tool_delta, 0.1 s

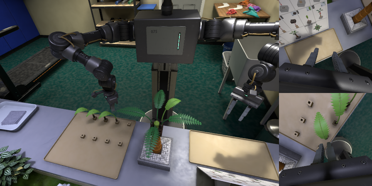R -214 686 640, -5 100 -4, -51 1 86, 11. L 405 571 458, -32 91 -27, -65 0 76, 43. Base. Camera 845, -4 66 75, 100 7 0

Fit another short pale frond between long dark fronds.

R498500539500500500507 L500500500 B500500500
